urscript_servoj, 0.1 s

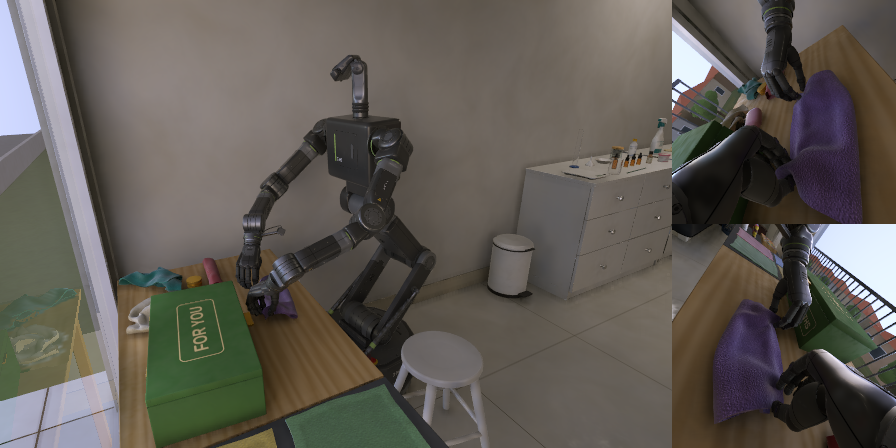R joints 52 8 -71 64 50 -40 -2, 533 79 728, 5 7 -100, 61 79 8, 15, tips 15 32 124, 21 61 126, 4 62 125, -13 63 122, -27 64 109. L joints 49 25 -32 40 82 -70 -83, 573 256 726, 3 -7 -100, -33 94 -8, 12, tips 16 -34 123, 21 -61 125, 5 -62 124, -13 -63 122, -27 -65 110. Torso joints 298. Base. Camera 1001 1274 1419, -53 -77 -35, -82 57 -1
servoj([0.9015, 0.1417, -1.2364, 1.1105, 0.8794, -0.7017, -0.0288]) # right
rq_move(215) # right
set_thumb([0.015, 0.032, 0.124]) # right
set_index([0.021, 0.061, 0.126]) # right
set_middle([0.004, 0.062, 0.125]) # right
set_ring([-0.013, 0.063, 0.122]) # right
set_little([-0.027, 0.064, 0.109]) # right
servoj([0.8496, 0.4405, -0.5512, 0.6989, 1.4236, -1.2268, -1.4533]) # left
rq_move(222) # left
set_thumb([0.016, -0.034, 0.123]) # left
set_index([0.021, -0.061, 0.125]) # left
set_middle([0.005, -0.062, 0.124]) # left
set_ring([-0.013, -0.063, 0.122]) # left
set_little([-0.027, -0.065, 0.110]) # left
set_torso([0.298])
set_base([0.000, 0.000, 0.0000])

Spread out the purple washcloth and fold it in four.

servoj([0.9037, 0.1432, -1.2380, 1.1127, 0.8807, -0.7127, -0.0268]) # right
rq_move(197) # right
set_thumb([0.015, 0.028, 0.124]) # right
set_index([0.021, 0.066, 0.126]) # right
set_middle([0.004, 0.066, 0.125]) # right
set_ring([-0.013, 0.067, 0.122]) # right
set_little([-0.027, 0.069, 0.109]) # right
servoj([0.8586, 0.4373, -0.5558, 0.6863, 1.4178, -1.2287, -1.4541]) # left
rq_move(197) # left
set_thumb([0.016, -0.028, 0.122]) # left
set_index([0.021, -0.068, 0.125]) # left
set_middle([0.004, -0.067, 0.125]) # left
set_ring([-0.013, -0.068, 0.122]) # left
set_little([-0.027, -0.070, 0.110]) # left
set_base([0.000, 0.000, -0.0001])
